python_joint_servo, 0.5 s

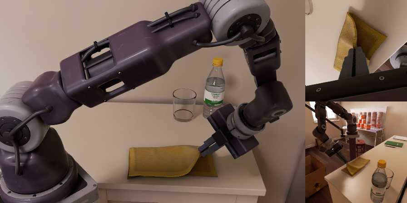R joints 42 59 34 93 7 45 -23, 506 -54 875, 2 58 -82, -3 -82 -58, 3. Camera 10 -411 1359, 57 65 -50, 75 -66 0
arm.servo_j([0.735, 1.027, 0.588, 1.625, 0.123, 0.788, -0.406])
arm.gripper.move(0.003)

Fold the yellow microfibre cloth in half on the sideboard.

arm.servo_j([0.878, 1.326, 0.689, 1.289, 0.073, 1.114, -0.566])
arm.gripper.move(0.005)
